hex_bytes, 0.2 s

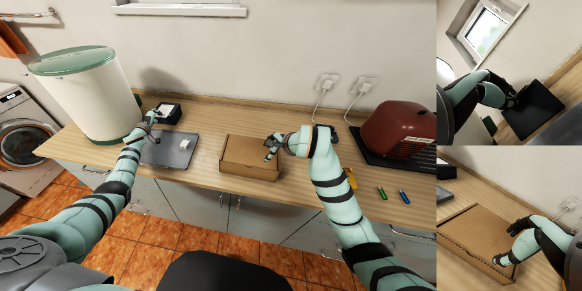R 164 426 361, -33 94 8, 23 0 97, 55, tips 13 5 105, 18 74 105, 4 73 106. L -308 491 661, 17 54 82, -11 84 -53, 4, tips 13 -32 105, 18 -49 105, 4 -47 106. Base. Head 13 43. Camera 569, -1 74 68, 100 1 0

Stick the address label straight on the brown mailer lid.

8008008008008008005138008008008008008008008008008037FE805800800800FF48007FA7FB800827801800819801800800800800800
